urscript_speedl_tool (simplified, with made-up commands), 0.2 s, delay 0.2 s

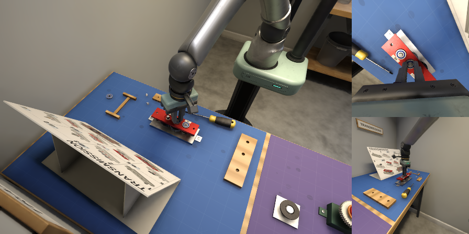R 32 565 435, -1 100 -1, -89 -2 -46, 15. Camera 1496, 4 79 61, 100 -5 0

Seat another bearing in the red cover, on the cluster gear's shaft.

speedl(in_tool([0.002, 0.001, -0.016, 0.00, 0.00, 0.00]), a=5)
rq_move(220)
